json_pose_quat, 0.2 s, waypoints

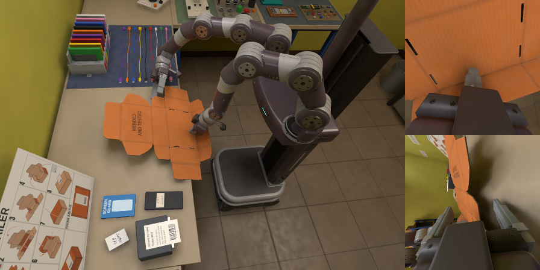R 580 -186 824, 24 91 -34, 32 -41 -86, 94. L 424 4 765, 37 -19 -91, -45 -89 0, 0. Base. Camera 560 641 1709, -16 -54 -83, -99 14 10
{"right": {"position": [0.580, -0.186, 0.824], "rotation": [0.541, -0.816, -0.068, -0.192], "gripper": 0.094}, "left": {"position": [0.424, 0.004, 0.765], "rotation": [0.049, 0.951, -0.227, 0.205], "gripper": 0.000}, "base": [0.000, 0.000, 0.000]}

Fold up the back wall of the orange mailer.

{"right": {"position": [0.579, -0.162, 0.824], "rotation": [0.567, -0.798, -0.070, -0.191]}, "left": {"rotation": [0.050, 0.951, -0.227, 0.205]}}
